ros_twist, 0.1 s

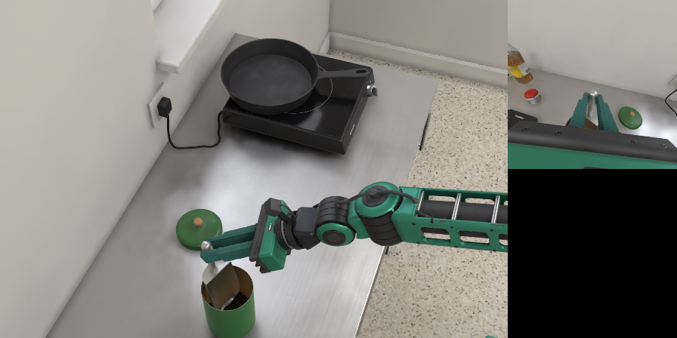R 924 20 237, 84 19 -51, 19 -98 -6, 21. Camera 538 654 1377, 26 -58 -77, -93 -37 -4

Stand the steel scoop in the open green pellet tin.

twist: {linear: {x: -0.012, y: 0.005, z: -0.050}, angular: {x: 0.00, y: 0.00, z: 0.00}}
gripper: {position: 0.011}
